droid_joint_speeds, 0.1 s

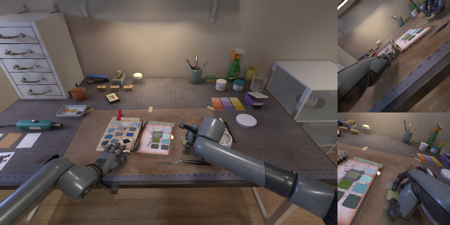R joints 42 43 -56 98 28 -61 89, 648 -87 13, 4 36 -93, 95 -29 -7, 10, tips 17 27 108, 25 64 109, 6 44 66, -13 41 59. L joints 3 51 -18 115 -156 50 -147, 532 204 -19, 24 -2 -97, -97 11 -24, 29, tips 58 -103 74, 33 -143 96, 6 -154 100, -22 -144 97. Torso joints 567. Camera 136 -1 574, 79 -1 -61, -1 -100 0

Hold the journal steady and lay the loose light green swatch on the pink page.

[0.18, -0.18, -0.01, -0.05, 0.06, -0.15, -0.04, 0.92, 0.000, 0.000, 0.000, 0.000, 0.000, 0.000, 0.000, 0.000, 0.000, 0.000, 0.000, 0.000, 0.00, 0.00, 0.00, 0.00, 0.00, 0.00, 0.00, 0.72, 0.000, 0.000, 0.000, 0.000, 0.000, 0.000, 0.000, 0.000, 0.000, 0.000, 0.000, 0.000, 0.000]
